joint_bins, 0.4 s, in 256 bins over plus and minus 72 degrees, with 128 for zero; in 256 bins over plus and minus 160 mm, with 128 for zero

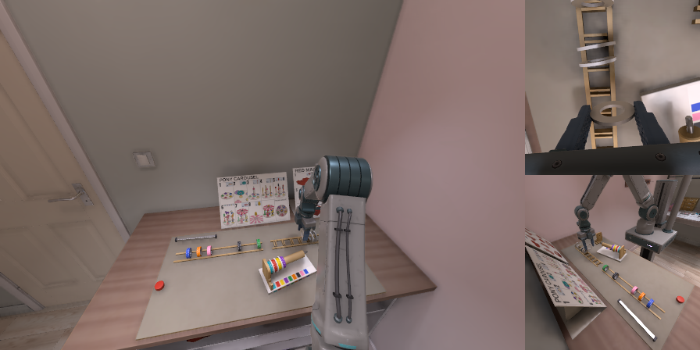R joints 20 34 3 103 -3 43 -107, 544 -156 93, 0 0 -100, -100 -2 0, 50. Torso joints 542. Base. Camera 13 134 739, 85 -16 -50, -18 -98 0

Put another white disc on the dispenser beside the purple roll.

137 112 133 152 125 121 110 111 128 128 128 128
